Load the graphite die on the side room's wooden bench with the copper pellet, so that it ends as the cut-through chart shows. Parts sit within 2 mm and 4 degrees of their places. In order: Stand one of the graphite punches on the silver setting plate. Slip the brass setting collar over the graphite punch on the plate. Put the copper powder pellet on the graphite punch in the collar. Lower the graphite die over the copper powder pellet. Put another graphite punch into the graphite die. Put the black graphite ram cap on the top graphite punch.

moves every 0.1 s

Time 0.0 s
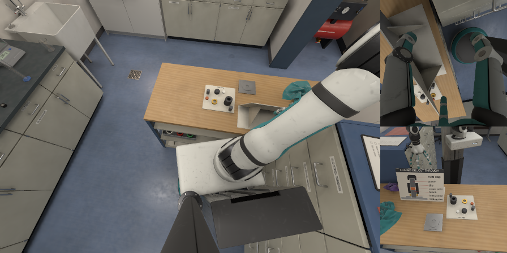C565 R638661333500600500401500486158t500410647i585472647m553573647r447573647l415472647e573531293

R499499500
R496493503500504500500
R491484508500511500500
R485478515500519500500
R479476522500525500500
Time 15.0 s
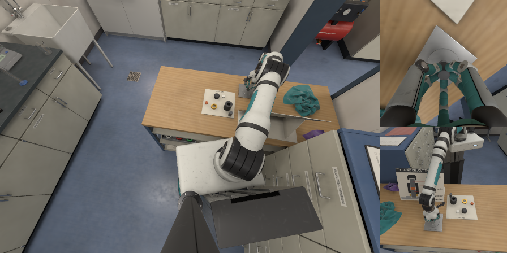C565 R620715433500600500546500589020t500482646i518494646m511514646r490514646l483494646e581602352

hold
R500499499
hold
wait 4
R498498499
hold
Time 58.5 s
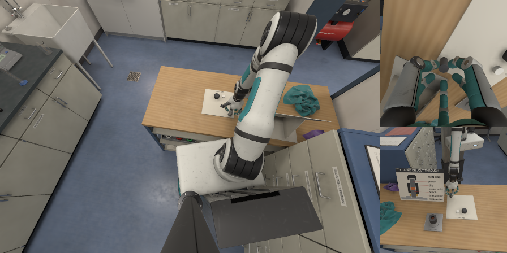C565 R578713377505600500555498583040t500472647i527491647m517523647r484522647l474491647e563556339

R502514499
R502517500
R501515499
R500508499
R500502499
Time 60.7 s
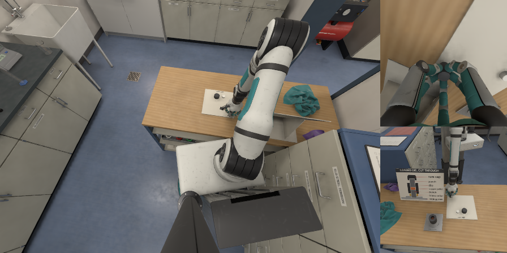C565 R578720377505600499555498583020t500483646i517494646m511515646r489514646l483495647e565562343

R500487502
R500476507
R502471522
R506472537
R514477545
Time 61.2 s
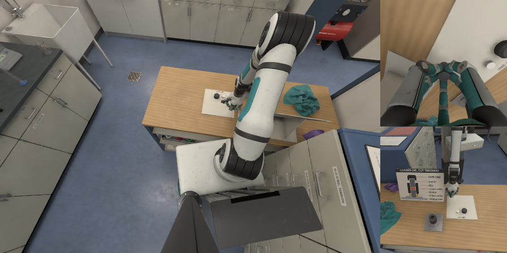C565 R579711384505600500555497583020t500483646i517494646m511515646r489514646l483495647e563557340

R522481546
R530485542
R535486540
R537488538
R539489537
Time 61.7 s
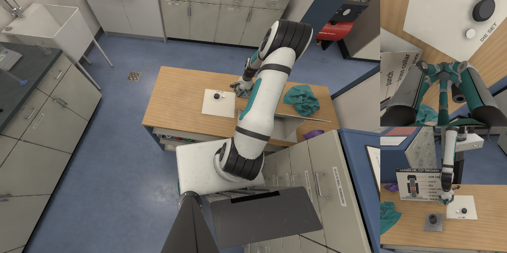C565 R595701409505600499555498583020t500483646i517494646m511515646r489514646l483495647e568564343

R539489536
R539489535
R539490535
R537491533
R528495525
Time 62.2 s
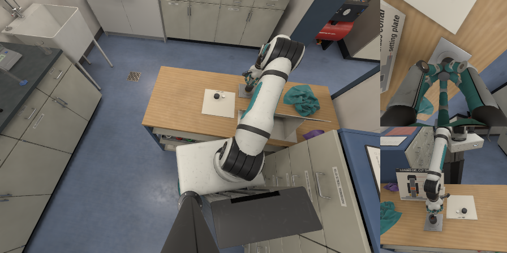C565 R615696428504600499555498583020t500483646i517494646m511515646r489514646l483495647e577581349

R519499516
R509500508
hold
R499500499
R499501499
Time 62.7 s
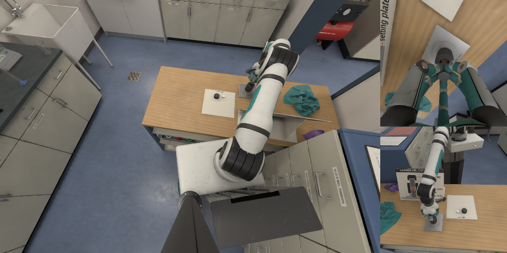C565 R621697433505600499555498583020t500483646i517494646m511515646r489514646l483495647e579588350

R499502499
R500502499
R500501499i480506488m487484488r514484488
hold
R499499499
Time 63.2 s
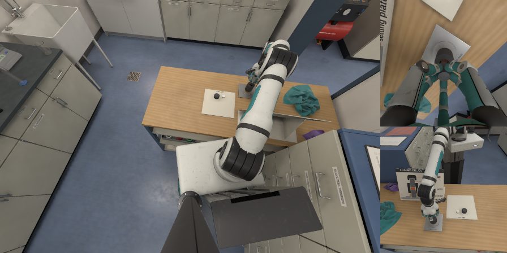C565 R621698433505600499555498583020t500483646i517494646m511515646r489514646l484495647e579589350

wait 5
R499498498
hold
hold
hold
R499502499
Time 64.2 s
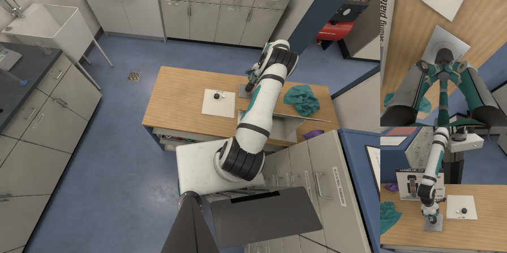C565 R621698433505600499555498583020t500483646i517494646m511515646r489514646l484495647e579588350

R499505499
R499506499
R499505499
R499507499
R500509499
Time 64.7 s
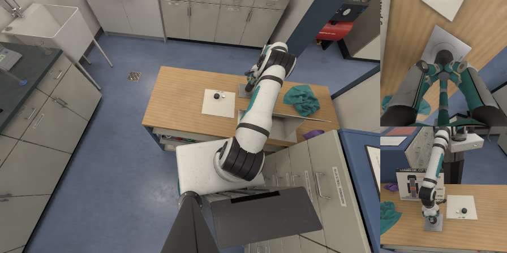C565 R620702433505600499555498583020t500483646i517494646m511515646r489514646l484495647e579591351

R500510498
R500509498
R499506498
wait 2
Rt500511494i485505491m490488491r510487491l517505490
Rt500504498i495502497m497496497r504496497l506502497
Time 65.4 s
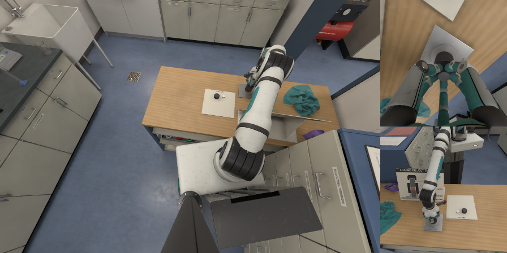C565 R620706433505600499555498583021t500482646i518494646m511516646r489515646l483495647e580594352

Rt500499500i501500500m500501500r500501500l499500500
hold
Rt500499500m500500499r499500500
Rt500499500i500499500m500500499l499500500
Rt500497500i502499500m502502500r499502500l498499500
Rt500493499i507497499m504505500r496506499l492497499
Rt500494500i508497499m504505500r496506499
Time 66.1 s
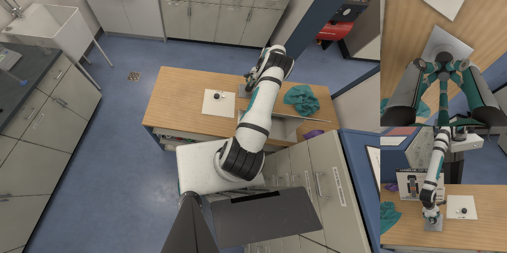C565 R620706432505600499555498583032t500476646i522492646m514520646r486519646l478493646e580594352

Ri506498500m502503500r497504500l495498500
Rt500498501i502500501
hold
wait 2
R498488499
R494476498
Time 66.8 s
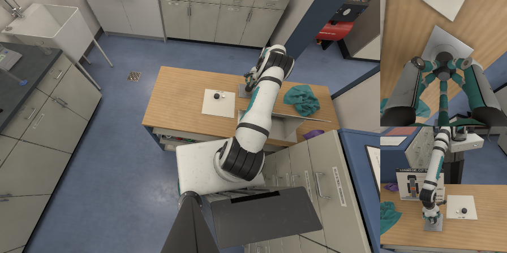C566 R620705432505600499555498583038t500473647i526492647m516522646r484522646l474491647e579593351

R479471495500498500500
R464475490500497501500t500498500i501499500m501502501r499501500l498500500
R453482489500496501500t500495500i505498500m503504501r497504500l495499500
R450490487500495501500t500492500i508497500m505507500r495507500l492498500
R448497487500494501500t500492500i508497500m505507500r495507500l492497500
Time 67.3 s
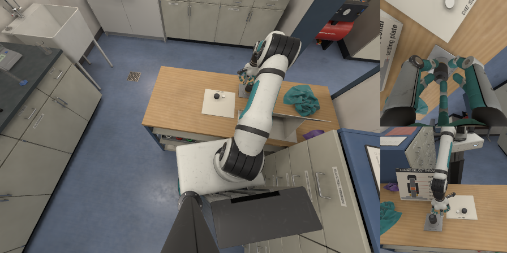C565 R604694429504600500551498586044t500470647i528491647m517524647r482524646l472491647e570574348

R448499487500495502500i506498500
R448499487499495502500
R449499487499495502500
R449501488500495502500
R450505488500495502500
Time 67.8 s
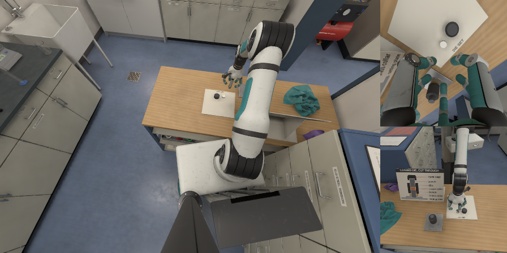C565 R574694422502600500542499591058t500463647i535488647m522530647r478530646l465488647e558565346

R454514489500496501500
R459525490500496501500
R471536492
R484541495500499501500
R494535498
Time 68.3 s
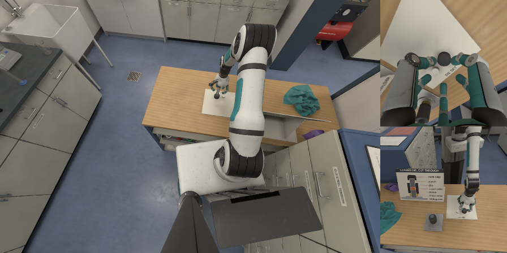C565 R556709418500600500537500593058t500463647i535488647m522530647r478530646l465488647e550570351

R499525499
R501512499
R501503499
hold
hold
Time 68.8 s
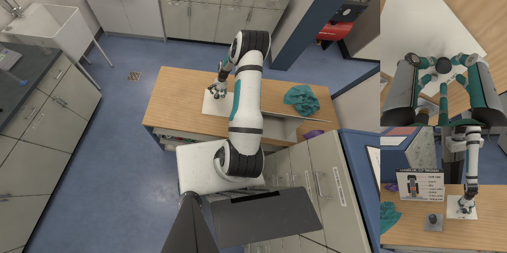C565 R556716418500600500536500593058t500463647i535488647m522530647r478530646l465488647e550575353

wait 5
R501500499
hold
hold
hold
R501503499500497500500
R502507500500495500500
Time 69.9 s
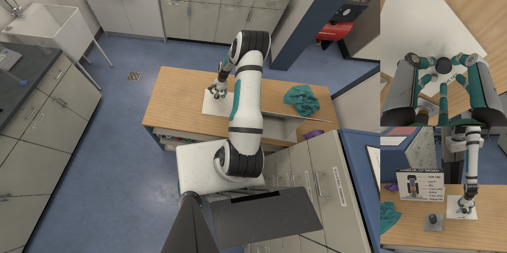C565 R556717418500600500535500594058t500463647i535488647m522530647r478530646l465488647e551575353

R502512500500496500500
R501514499
R501515499
R501513500
R501508499
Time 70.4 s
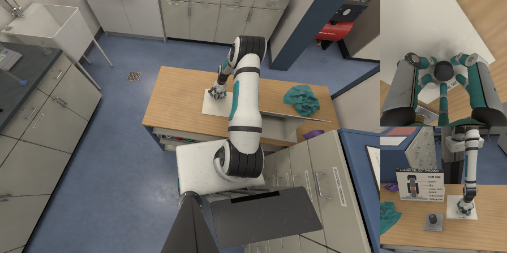C565 R556724418500600500532500595058t500463647i535488647m522530647r478530646l465488647e551581356

hold
R500499499
Rt500502500i498501500m499498500r501499500l502501500
Rt500506500i495502500m497496500r503496500l505502500
Rm497496500
Rt500505500i495502500m497496500r503496500l505502500
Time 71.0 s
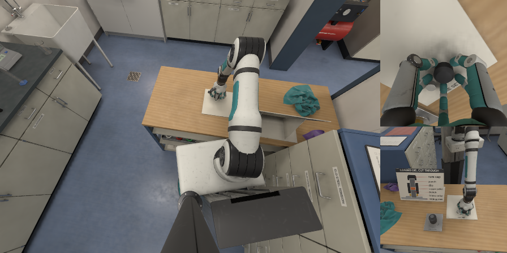C565 R556725418500600500532500595052t500467647i533489647m520528647r479528646l467490647e551582356

Rt500505500i495502500m497496500r503496500l505502500
Rt500505500i495502500m497496500r503496500l505501500
Rt500506500i495502500m497496500r503496500l505501500
Rt500500499i497501500m500499500r503496500l505501500
Rt500504498i495501498m497495498r503496498l505502498
Rt500510495i487504494m492488494r508490494l512504494
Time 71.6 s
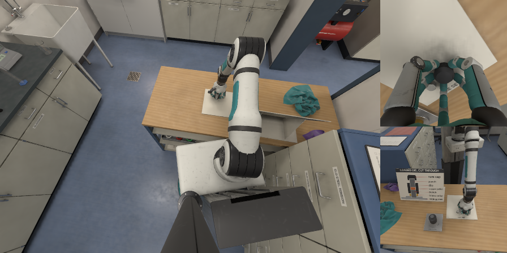C565 R556725418500600500532500595042t500472647i528491648m517524647r483523647l474491648e551582356

Rt500515494i480506490m488483490r511485491l518506490
Rt500512495i484505492m490487492r509488493l514505493
hold
hold
R500487499
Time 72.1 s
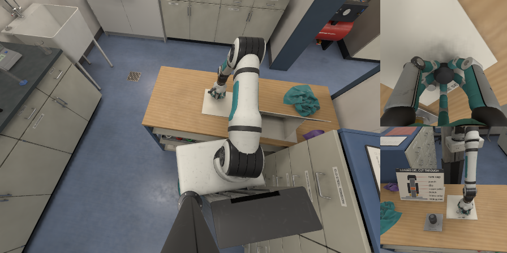C565 R556725418500600500532500595039t500474646i526492647m516523646r484522646l475492646e551582356

R501474499
R502460499
R506454500m490486493r510488493l515505493
R515452502t500513494i482505491m489484491r511486491l517505491
R525457505t500514493i480506490m488482490r512484490l519506490
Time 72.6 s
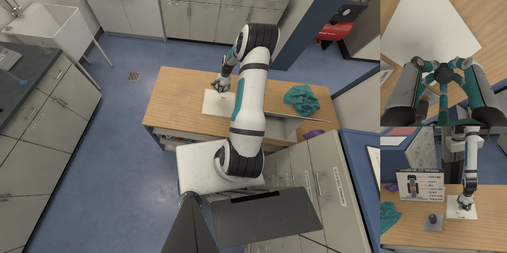C565 R561703419500600501532499595039t500474646i526492647m516523646r484522646l475492646e552568349

R536469507t500515493i479506489m487482489r513484490l520506489
R545480509
R550490510
R551496511
R551499511
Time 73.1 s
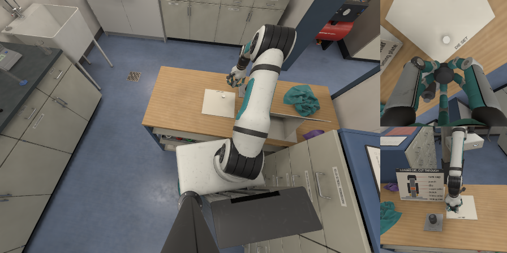C565 R585696425500600500532500595038t500474646i526492646m516523646r484522646l475492646e563568348

R551499510
R550499510
R550499510
R549499510
R546499509
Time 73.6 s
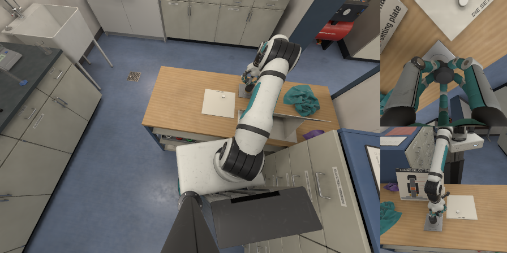C565 R611696430499600500532500595038t500474646i526492646m516523646r484522646l475492646e575581349

R535499507
R524499504
R512499502
hold
R499500500
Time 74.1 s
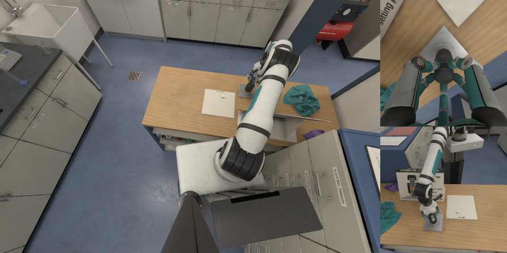C565 R621696432500600500532500595038t500474646i526492646m516523646r484522646l475492646e581589350

R498501499
R499502499
R499502499m488481489l519507490
hold
R499500498
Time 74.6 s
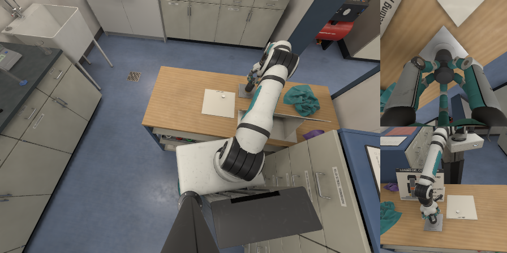C565 R620698433500600500532500595038t500474646i526492646m517522646r484522646l475492646e581590350

hold
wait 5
R498498499
hold
hold
hold
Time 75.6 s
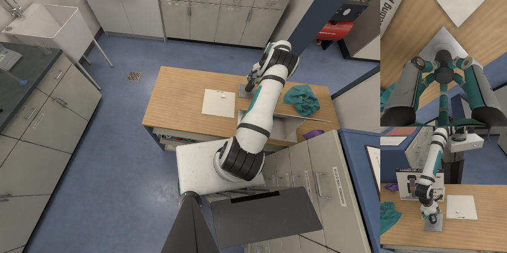C565 R620698433500600500532500595038t500474646i526492646m517522646r484522646l475492646e580589350

R500502499
R500506499
R500507498
R500505498
R500504499
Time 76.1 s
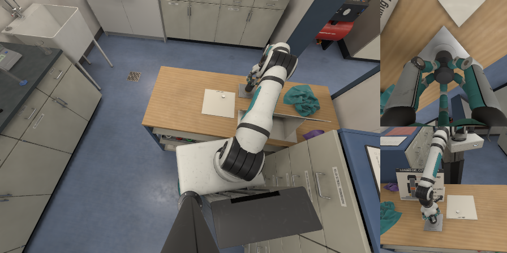C565 R620701432500600500532500595038t500474646i526492646m517522646r484522646l475492646e581591350

R499504499m487482489l519505490
R499503499
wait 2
Rt500511495i484505492m490486492r510488493l515505493
Rt500504499i494502498m497495498r503496498l505502498
Rt500499500i501500500m500501500r500501500l499500500
hold
Rt500499500m501500500r500501500
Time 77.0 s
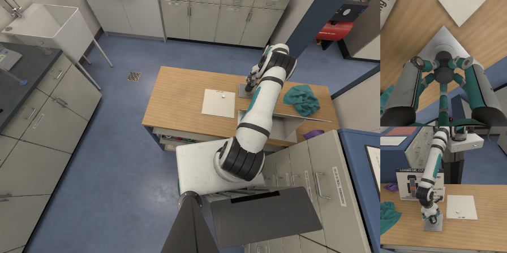C565 R620702433500600500532500595042t500472647i528491647m518524647r483524646l473491647e581593351

Ri501500500m501500500l500500499
Rt500497500i502499500m502502500r498502500l498499500
Rt500492500i506498500m504506500r496505500l493497500
Rr496505500l492497500
Ri504498500m502503500l495498500
hold
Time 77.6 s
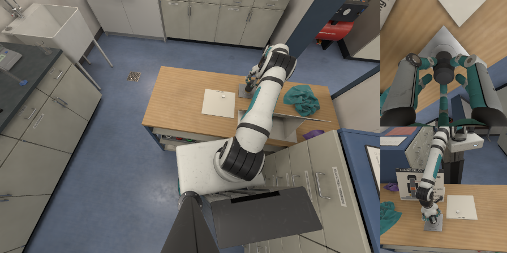C565 R620703433500600500532500595055t500465647i533490647m521529647r479528646l467489646e581593351

hold
R499497499
R499489499
R499478498
R499466496
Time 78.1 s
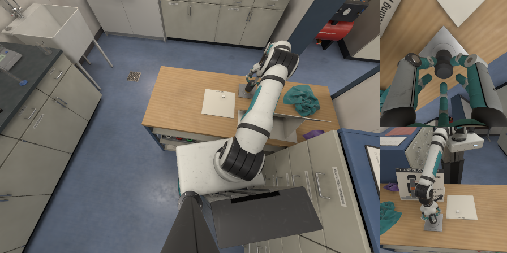C566 R620697432500600500532500595057t500464647i534489647m522529647r479529647l466489646e581590350

R497459493
R495455488
R493456483
R492458481
R492462482
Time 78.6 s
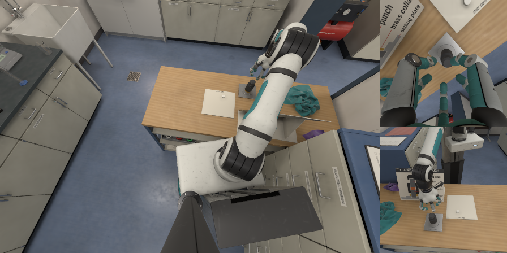C565 R617674425500600501532499595057t500464647i534489647m522529647r479529647l466489646e577570343

R494471486
R496480490
R497490494
hold
hold
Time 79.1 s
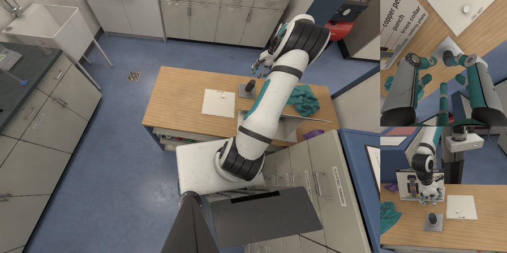C565 R616668422500600500532500595057t500464647i534489647m522529647r479529647l466489646e575562339

hold
hold
hold
hold
hold
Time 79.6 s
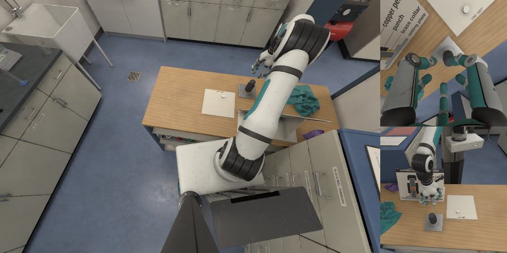C565 R616668422500600500532500595057t500464647i534489647m522529647r479529647l466489646e575562339

hold
hold
hold
hold
hold
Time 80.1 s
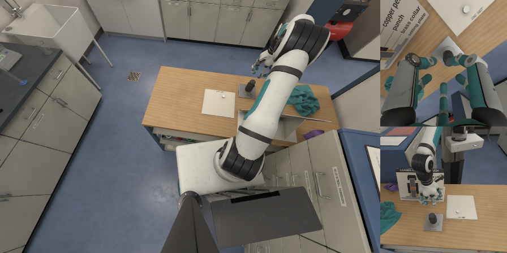C565 R616668422500600500532500595057t500464647i534489647m522529647r479529647l466489646e575562339

done
